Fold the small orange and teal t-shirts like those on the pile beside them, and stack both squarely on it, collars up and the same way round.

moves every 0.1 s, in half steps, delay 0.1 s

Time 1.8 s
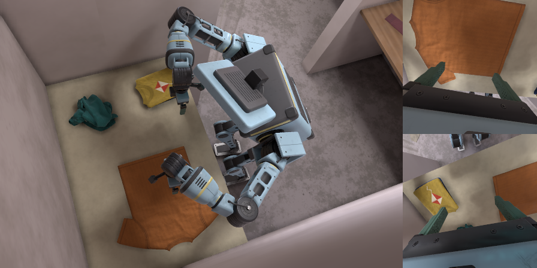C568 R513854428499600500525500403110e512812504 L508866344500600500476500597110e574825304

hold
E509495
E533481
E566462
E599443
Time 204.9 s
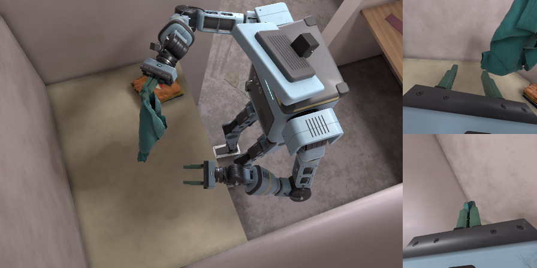C568 R480759383454503412413517546003e515798496 L520859347400509499499500600055e649874340

hold
hold
hold
hold
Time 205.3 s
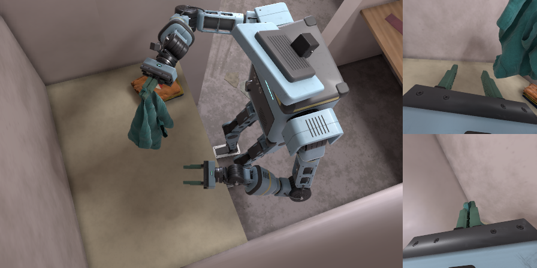C568 R480759383454503412413517546003e515798496 L520859347400509499499500600055e649874340

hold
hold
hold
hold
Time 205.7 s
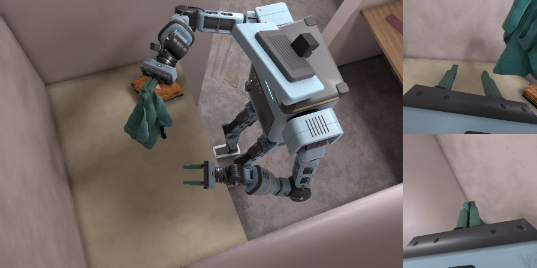C568 R480759383454504412413517546003e515798496 L520859347400509499499500600055e649874340

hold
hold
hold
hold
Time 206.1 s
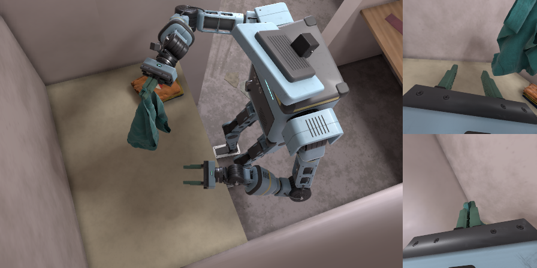C568 R480759383454504412413517546003e515798496 L520859347400509499499500600055e649874340

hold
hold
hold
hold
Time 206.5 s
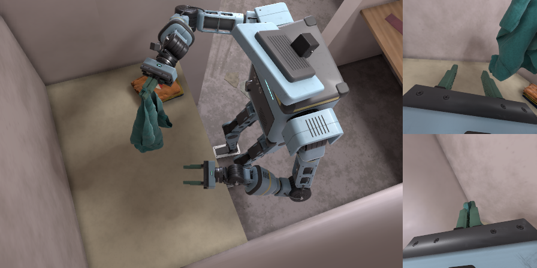C568 R480759383454503412413517546003e515798496 L520859347400509499499500600055e649874340

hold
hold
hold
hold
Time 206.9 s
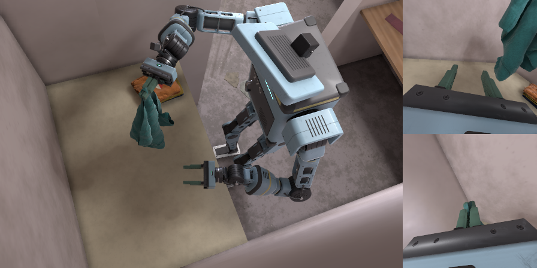C568 R480759383454503412413517546003e515798496 L520859347400509499499500600055e649874340

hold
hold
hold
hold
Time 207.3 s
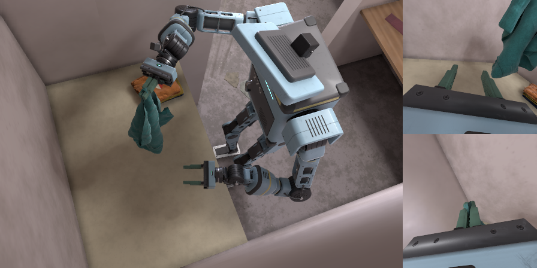C568 R480759383454503412413517546003e515798496 L520859347400509499499500600055e649874340

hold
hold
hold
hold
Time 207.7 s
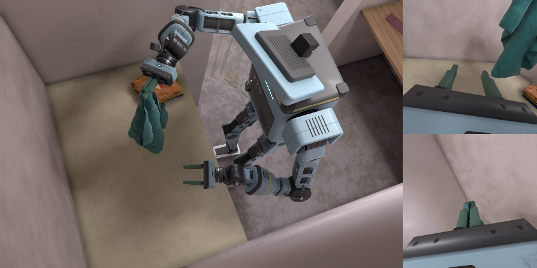C568 R480759383454503412413517546003e515798496 L520859347400509499499500600055e649874340

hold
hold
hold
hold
